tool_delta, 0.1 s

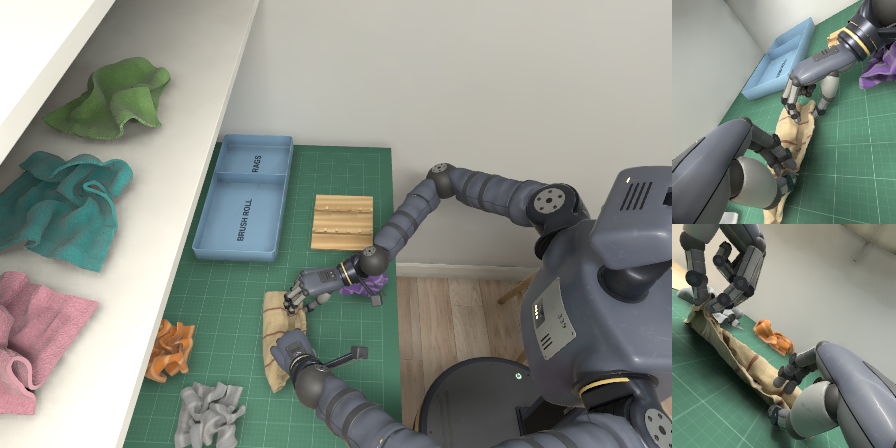R -91 1036 568, -55 81 -23, -78 -59 -21, 19, tips 15 31 124, 24 65 125, 6 65 125, -10 41 66, -21 39 59. L -75 989 431, -2 98 18, 49 17 -86, 0, tips 15 -41 123, 23 -55 124, 6 -54 124, -10 -43 56, -22 -42 51. Base. Camera 1840, 0 78 63, 100 0 0

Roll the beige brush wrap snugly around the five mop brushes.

R500498500500500500493t500505500i500496500m500496500r500500501l500500501 L500500500t500495498i499503499m500502499r500500500l500500500 B500500500
